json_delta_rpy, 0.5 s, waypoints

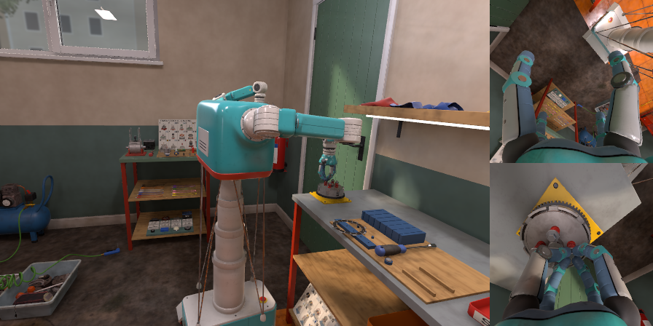R 486 -76 97, 0 1 -100, 14 99 1, 7, tips 0 -10 121, 11 0 122, 0 10 122, -11 0 122. L 299 363 330, 0 0 -100, 0 -100 0, 126, tips 0 73 123, 73 0 123, 0 -73 123, -73 0 123. Base. Camera -366 -1096 482, 36 90 -24, 93 -36 3

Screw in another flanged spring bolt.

{"right": {"position": {"x": -0.1, "y": 0.1, "z": 3.2}, "rotation": {"roll": -0.2, "pitch": 0.0, "yaw": 17.2}, "grip": 0.15, "thumb": {"thumb_x": 0.0, "thumb_y": -6.1, "thumb_z": 2.6}, "index": {"index_x": 4.0, "index_y": 0.0, "index_z": 2.0}, "middle": {"middle_x": 0.0, "middle_y": 5.1, "middle_z": 2.0}, "ring": {"ring_x": -4.7, "ring_y": 0.0, "ring_z": 2.0}}, "left": {"position": {"x": 0.5, "y": -0.1, "z": 0.3}, "rotation": {"roll": 0.1, "pitch": 0.0, "yaw": 0.0}}, "base": {"forward": 0.0, "left": 0.0, "turn_left": -0.1}}
